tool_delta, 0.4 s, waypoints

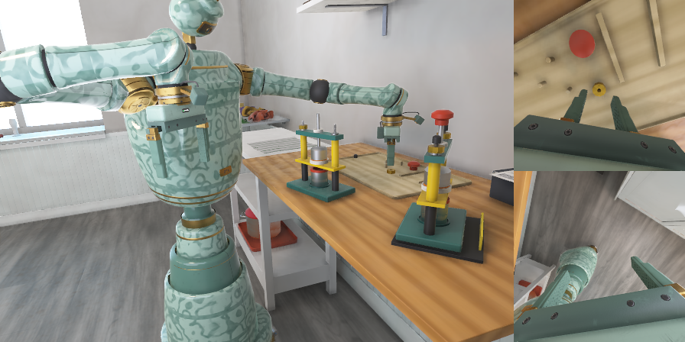R -159 161 641, 1 100 0, -55 0 -84, 110. L 434 310 1081, 1 100 0, -34 0 -94, 44. Base. Camera 1241, -2 28 96, 100 7 0

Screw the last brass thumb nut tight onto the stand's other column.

R500500500 L504499504501501498500 B500500500
